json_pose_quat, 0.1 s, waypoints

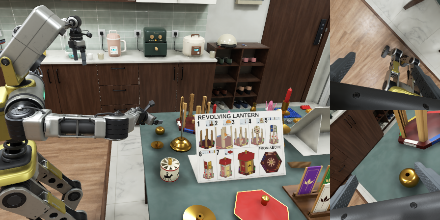R 610 23 120, 68 56 -47, 52 -82 -24, 110. L 304 365 373, 0 0 -100, 25 -97 0, 110. Base. Camera 187 -994 746, 39 79 -47, 90 -43 3
{"right": {"position": [0.610, 0.023, 0.120], "rotation": [0.239, -0.838, -0.179, -0.456], "gripper": 0.110}, "left": {"position": [0.304, 0.365, 0.373], "rotation": [0.002, 0.992, 0.128, 0.000], "gripper": 0.110}, "base": [0.000, 0.000, 0.000]}

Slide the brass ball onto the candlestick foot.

{"right": {"position": [0.618, 0.018, 0.102], "rotation": [0.157, -0.863, -0.175, -0.447]}, "left": {"position": [0.304, 0.364, 0.373]}}
